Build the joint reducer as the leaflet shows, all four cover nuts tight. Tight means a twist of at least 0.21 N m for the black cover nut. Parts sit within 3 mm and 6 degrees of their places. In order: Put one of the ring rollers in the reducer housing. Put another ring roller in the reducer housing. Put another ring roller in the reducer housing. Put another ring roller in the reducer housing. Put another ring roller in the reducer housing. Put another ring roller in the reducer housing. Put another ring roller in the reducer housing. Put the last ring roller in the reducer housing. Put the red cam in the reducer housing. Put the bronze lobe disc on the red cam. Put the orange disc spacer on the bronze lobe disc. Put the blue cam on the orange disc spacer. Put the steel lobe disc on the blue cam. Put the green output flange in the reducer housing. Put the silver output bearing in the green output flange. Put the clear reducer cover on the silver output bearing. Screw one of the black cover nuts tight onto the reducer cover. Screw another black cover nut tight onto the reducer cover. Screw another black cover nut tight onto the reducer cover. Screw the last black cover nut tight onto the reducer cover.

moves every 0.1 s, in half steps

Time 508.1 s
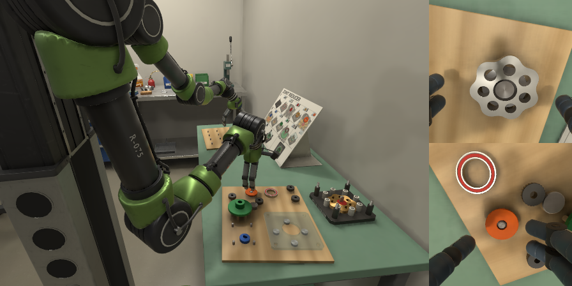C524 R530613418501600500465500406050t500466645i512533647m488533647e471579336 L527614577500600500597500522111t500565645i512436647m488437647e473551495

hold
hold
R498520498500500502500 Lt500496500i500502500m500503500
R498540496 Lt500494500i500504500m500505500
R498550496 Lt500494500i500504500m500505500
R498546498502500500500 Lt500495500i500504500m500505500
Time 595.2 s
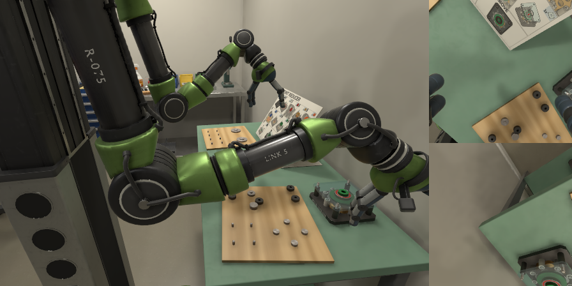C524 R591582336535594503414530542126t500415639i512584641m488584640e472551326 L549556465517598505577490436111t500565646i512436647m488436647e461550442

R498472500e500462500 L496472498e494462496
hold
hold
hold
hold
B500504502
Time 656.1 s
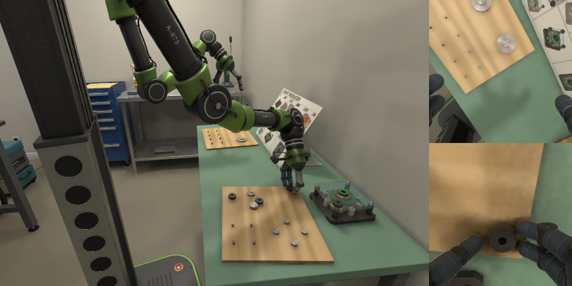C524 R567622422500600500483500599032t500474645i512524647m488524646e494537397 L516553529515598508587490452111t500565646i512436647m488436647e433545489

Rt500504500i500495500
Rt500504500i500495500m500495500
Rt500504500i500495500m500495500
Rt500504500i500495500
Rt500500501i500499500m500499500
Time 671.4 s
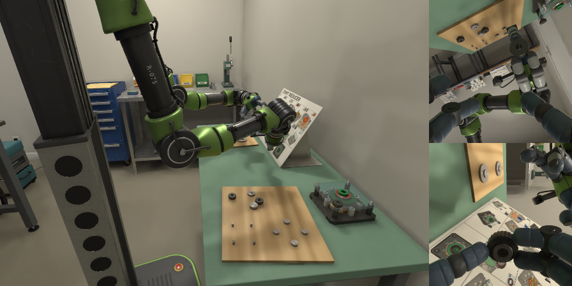C524 R551586470500528596490404528020t500481630i512519631m488519630e473560382 L542575485498528404586452485055t500529646i512443647m488472647e453553498

R463396515557500486500 L523474484445496514500
R466408508547500489500 L519478489455496511500
R472428502535500492500 L514484493465496510500
R482456499522500494500
hold
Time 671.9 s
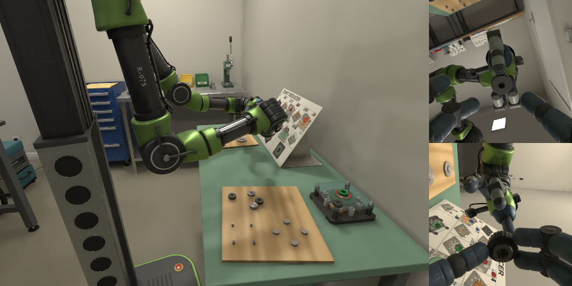C524 R545570471501501600483401501020t500481630i512519631m488519630e465561378 L545571483500501400590456500055t500529646i512443647m488472647e458551499

hold
hold
L498498498
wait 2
L497498490
L499496482
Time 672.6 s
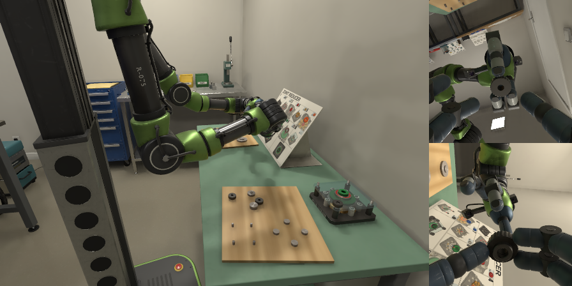C524 R545570471501499600483401500020t500481630i512519631m488519630e464561378 L545571482500500400590456500055t500529646i512443647m488472647e457551499

L498496472
Ri500495497m500498499 L500496466
L499496464
L497496464
L496498470
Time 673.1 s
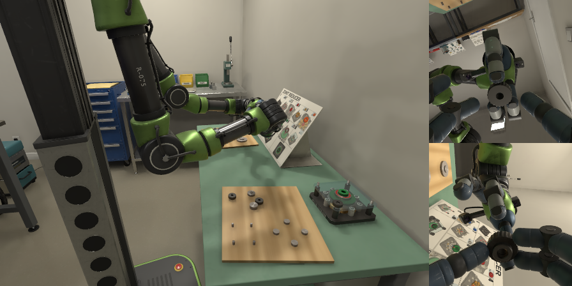C524 R545570471501499600483401500020t500481630i512519630m488519630e464561378 L545570476500501400590456500055t500529646i512443647m488472647e455553496

L498498476
L499498482
L499498486
L497500490
hold
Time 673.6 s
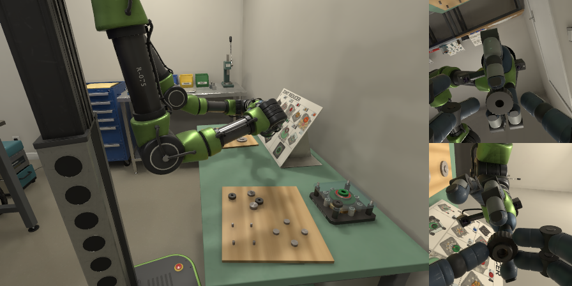C524 R545570471501499600483401500020t500481630i512519630m488519630e464561378 L546570472500501400590456500055t500529646i512443647m488472647e454553494

hold
L498498498
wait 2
L498498498t500492500m500507501
hold
Lt500493500m500507500
Lm500509499
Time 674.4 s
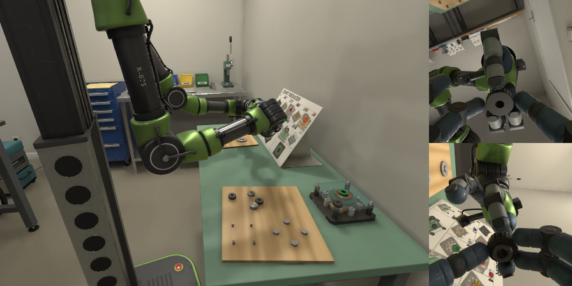C524 R545570471501499600483401500020t500481630i512519630m488518630e464561378 L546570472500500400590456500045t500522646i512443647m488478648e454553494

hold
Lt500498500m500507499
Lt500498499m500509498
Lt500497499m500510498
Lt500496499m500511497
Lt500495499m500512496
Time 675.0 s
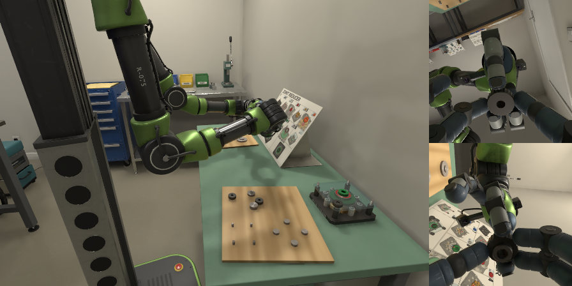C524 R545570471501499600483401500020t500481630i512519630m488519630e465561378 L545570472500500400590456500042t500521646i512443647m488483648e454553494

Lt500494498
hold
hold
Rt500502499i500498499m500499500
Rt500499500i500499500m500499500
Rt500498500i500502500m500502500
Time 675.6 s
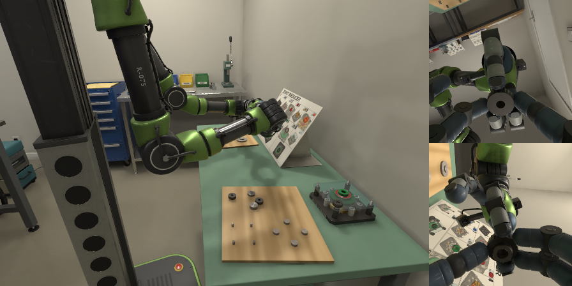C524 R545570471500499600483401500021t500481630i512519630m488519631e465561378 L545570472500500400590456500041t500521645i512443647m488483648e454553494

Rt500497500i500503500m500503500
Rt500496500i500505500m500505500
Rt500494500i500505500m500506500
hold
hold
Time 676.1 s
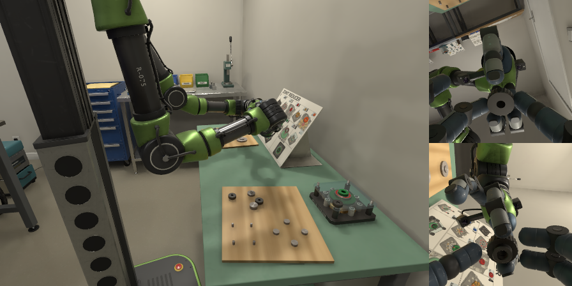C524 R545570471500499600483401500033t500474630i512525630m488525631e464561378 L546570472500500400590456500041t500521645i512443647m488483648e454553494

hold
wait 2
R500498494
R499498486
R498498476
R498500466
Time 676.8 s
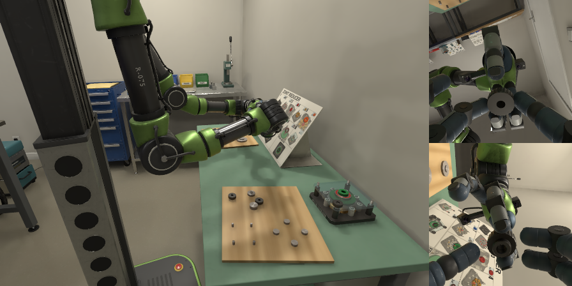C524 R545569469501500600483401500035t500473630i512525630m488526631e464561377 L546570472500500400590456500041t500521645i512443647m488483648e454553494

R497500456
R497500452
R497498456
R498498468
hold
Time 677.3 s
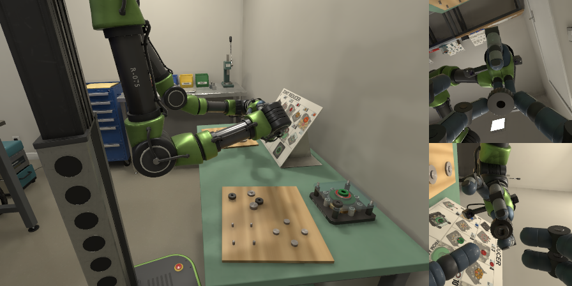C524 R545570461501500600483401500035t500473630i512525630m488526631e461561375 L545570472500501400590456500041t500521645i512443647m488483648e454553494

hold
hold
hold
R499516488489496489500
R500536474474492478500 L498500496
R503560454457488465500 L497514480510504497500
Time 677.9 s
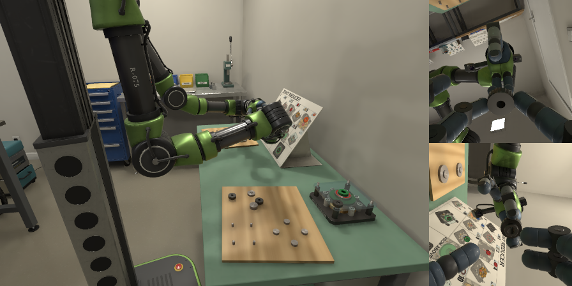C524 R545574458498508600476403507035t500473630i512525630m488526631e461561375 L546571472500501400590456500041t500521645i512443647m488483648e454553494

R504576436443484456500 L495530460524508494500
R508584419435482452500 L492550440539514491500
R511584405429480455500 L489566429551520486500
R514578391425478459500 L487574425557524484500
R516568379423478461500 L487576429559526480500
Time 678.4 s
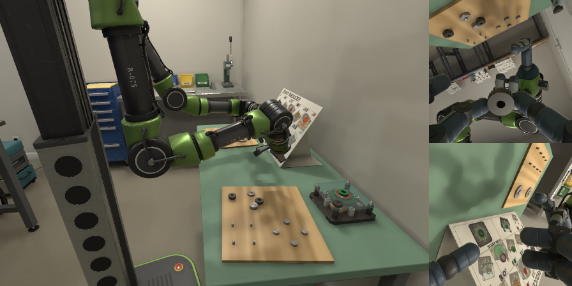C524 R548592439495555584444429543035t500473630i512525630m488526631e459561375 L544584459489532406585453474041t500521645i512443647m488483648e455554490

R515558367421478465500 L486576439559526478500
R514548359420478472500 L486572447559528478500
R512534351418480478500 L485568457556530476500
R509520347417482482500 L488564465556530476500
R507504343417484486500 L490560473554530474500
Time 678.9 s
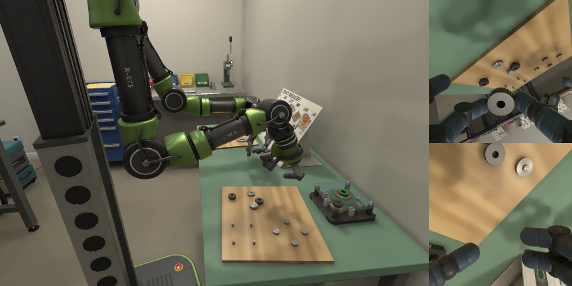C524 R551601408498592540426472561035t500473630i512525630m488526631e457562374 L541600449480569431568458439041t500521645i512443647m488483648e456554485

R503492347421486489500 L492554476554532472500
R499484372433490495500 L495548482552534472500
R495482404450494497500 L499542486552534470500
R496486442468496500500 L503534492552534470500
L506528496550534470500
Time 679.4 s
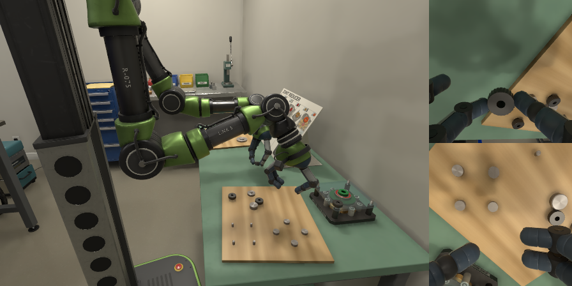C524 R551599385500600502422499562035t500473630i512525630m488526631e455561374 L541610447485593467542475413041t500521645i512443647m488483648e456554479

L508522497550536470500
L510516499548536471500
L510508499540530475500
L508506499531524482500
L504522500517514489500
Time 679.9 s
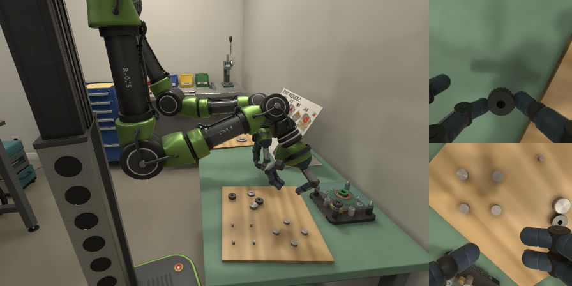C524 R551599384500600500422500562035t500473630i512525630m488526631e455561374 L544614448499600498518498402041t500521645i512443647m488483648e455554475

L502542500
L500550502
L498544502
L498530502
L498520500
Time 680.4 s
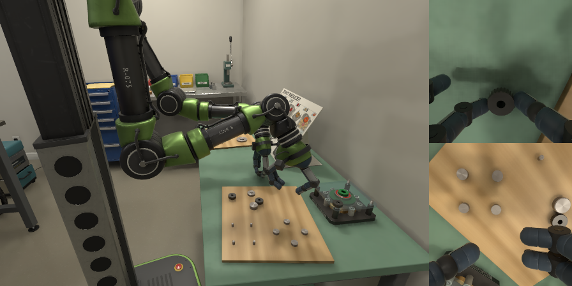C524 R551599384500600500422500562035t500473630i512525630m488526631e455561374 L544623448500600500517500401041t500521645i512443647m488483648e456554474

hold
hold
hold
hold
hold
hold
R498498502 L496500502
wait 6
L498500500
L498502500
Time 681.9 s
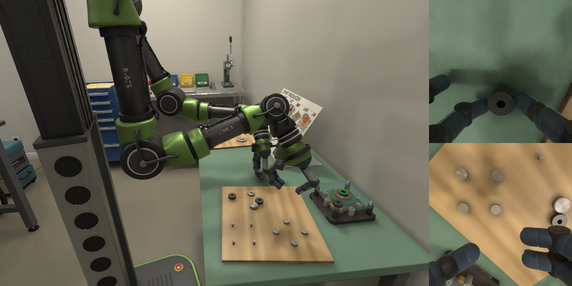C524 R551599384500600500422500562035t500473630i512525630m488526631e455561374 L544624448500600499517499401041t500521645i512443647m488483648e456554474

hold
L498502500
hold
hold
L498500500
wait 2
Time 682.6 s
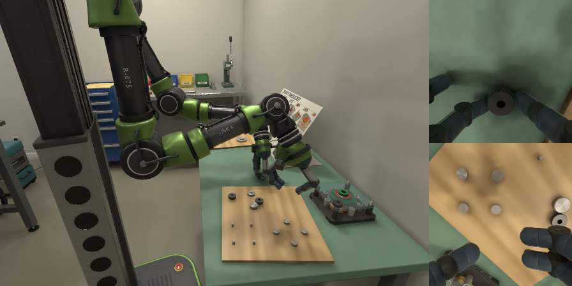C524 R551599384500600500422500562035t500473630i512525630m488526631e455561374 L544625448500600499517499401041t500521645i512443647m488483648e456554474

hold
hold
hold
L498500500
hold
L498502500
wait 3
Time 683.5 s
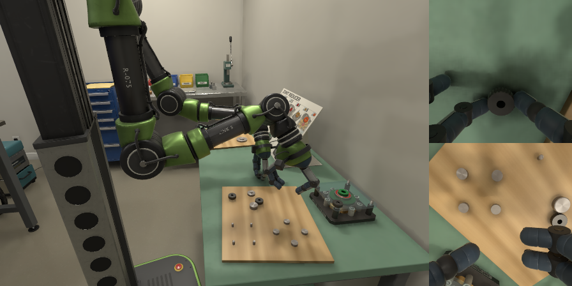C524 R551599384500600500422500562035t500473630i512525630m488526631e455561374 L544625448500600499517499401041t500521645i512443647m488483648e456554474

Lt500509500m500493500
Lt500510500m500494499
Lt500510500
Lt500507500m500493500
Lt500501500m500492500
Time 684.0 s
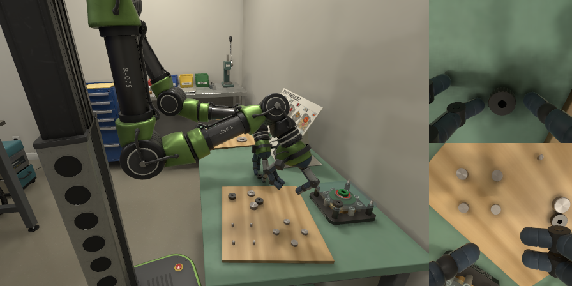C524 R551599384500600500422500562035t500473630i512525630m488526631e455561374 L544625448500600499517499401057t500533645i512443647m488475647e456554474

L498500502
Lt500498500
Lm500499500
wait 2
L498492498
L498486498
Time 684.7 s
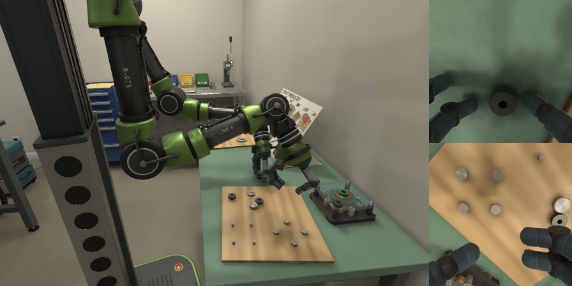C524 R551599384500600500422500562035t500473630i512525630m488526631e455561374 L544625448500600499517499401057t500531645i512443647m488471647e456554474

L496476498
L496468500
L496454500
L496444504500498500500
L490444525502492498500
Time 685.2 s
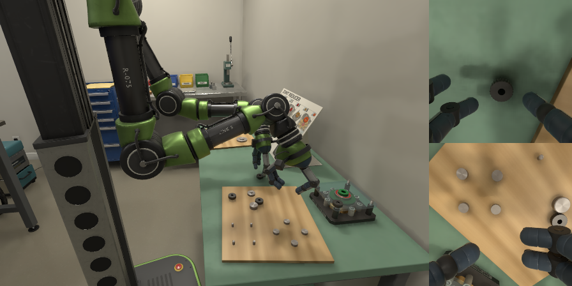C524 R551599384500600500422500562035t500473630i512525630m488526631e455561374 L544618448500600499517499401057t500531645i512443647m488471647e455554474

L480446552502484498500
L466442587502472496500
R496498502 L458430613504464494500
L451424630504458494500
L449420636503456492500
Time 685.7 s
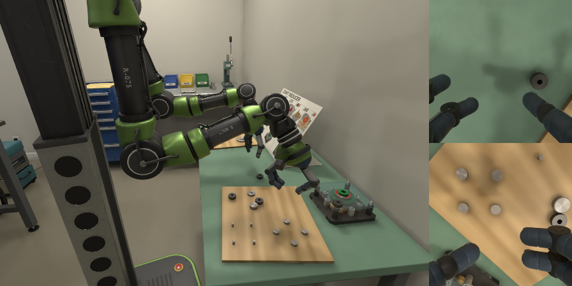C524 R551599384500600500422500562035t500473630i512525630m488526631e455561374 L538605465504600501536500407057t500531645i512443647m488471647e443558479

L447420638503456492500
L447418638503456492500
L449418638501456492500
L449418638501456492500
L449420638501456492500
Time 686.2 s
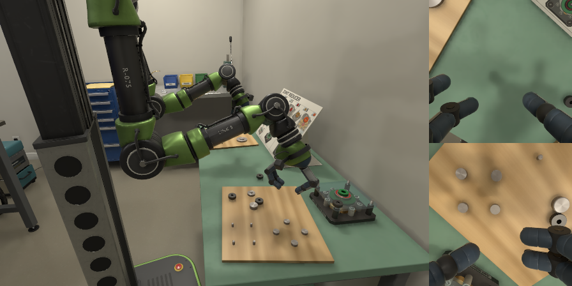C524 R551599385500600500422500562035t500473630i512525630m488526631e455561374 L528588494510599504564497423057t500531645i512443647m488471647e433560482

L447418638501456492500
L447418636501456490500
L451420634501456490500
L458434613501464492500
L468448586500472494500
